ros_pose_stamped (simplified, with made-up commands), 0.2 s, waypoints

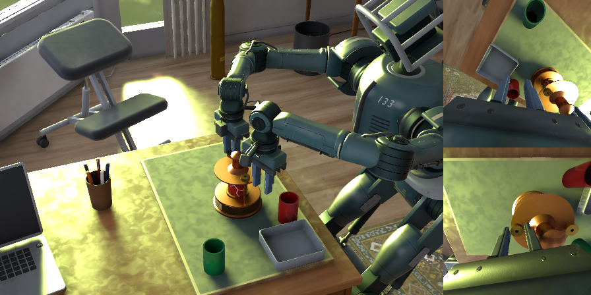R 500 -99 898, 0 1 -100, -23 97 0, 30. L 502 130 955, 0 -1 -100, 38 -92 1, 31. Base. Camera 1007 1242 1973, -27 -76 -59, -94 34 0
right_pose: {position: {x: 0.5002, y: -0.0985, z: 0.8978}, orientation: {x: -0.114, y: 0.993, z: 0.003, w: 0.001}}
right_gripper: {position: 0.0304}
left_pose: {position: {x: 0.5024, y: 0.1305, z: 0.9552}, orientation: {x: 0.981, y: 0.195, z: -0.002, w: 0.004}}
left_gripper: {position: 0.0306}
base: {forward: 0.0000, left: 0.0000, turn_left: 0.000}

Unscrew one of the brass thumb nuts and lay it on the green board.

right_pose: {position: {x: 0.5002, y: -0.0985, z: 0.8978}, orientation: {x: 0.108, y: 0.994, z: 0.002, w: 0.001}}
base: {forward: -0.0001, left: 0.0000, turn_left: 0.000}
